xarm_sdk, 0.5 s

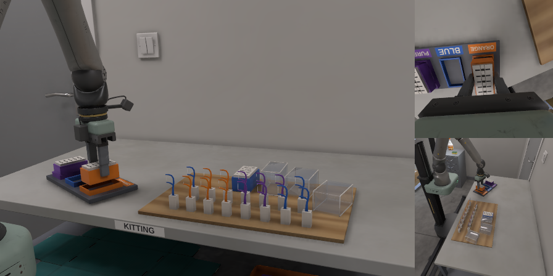R 423 7 65, -1 0 -100, -41 -91 0, 43. Base. Camera -343 -639 359, 88 41 -23, 41 -91 -5
arm.set_servo_cartesian([422.6, 6.8, 65.5, 179.8, 0.3, -24.4])
arm.set_gripper_position(333)
base.move(0.0, 0.0, 0.0)

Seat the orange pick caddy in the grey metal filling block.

arm.set_servo_cartesian([421.4, 5.5, 55.8, 180.2, 0.5, -24.4])
arm.set_gripper_position(303)
